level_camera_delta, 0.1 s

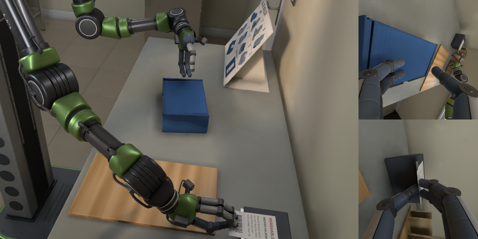R 166 680 533, 98 17 -13, 17 -98 -3, 0, tips 0 -5 145, 12 8 146, -12 8 147. L 77 607 1139, 15 71 -69, 22 -71 -67, 50, tips 0 34 145, 12 -33 146, -12 -33 146. Base. Camera 757, 4 59 81, 100 -7 0

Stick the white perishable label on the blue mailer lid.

R467480505500500500500t500509496i500492497m500491496 L513495504501506494499t500500500i500500500m500501500 B500500500
